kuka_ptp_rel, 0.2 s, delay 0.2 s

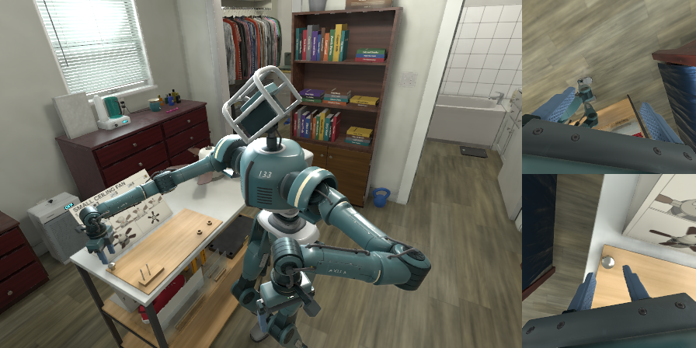R joints 67 34 -57 42 -117 89 46, 597 -389 85, -1 -1 -100, -68 -73 1, 46. L joints 56 81 -40 121 94 -106 107, 349 370 263, 1 0 -100, 93 -36 1, 110. Torso joints 432. Base. Camera 655 650 906, -57 -66 -49, -74 67 -4

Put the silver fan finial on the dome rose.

R: PTP_REL {A1 -0.58, A2 -0.77, A3 -0.27, A4 -1.90, A5 -0.04, A6 -1.48, A7 -1.50}
L: PTP_REL {A1 0.05, A2 -0.09, A3 0.01, A4 0.00, A5 -0.02, A6 -0.09, A7 0.07}
L: GRIP(110.0)
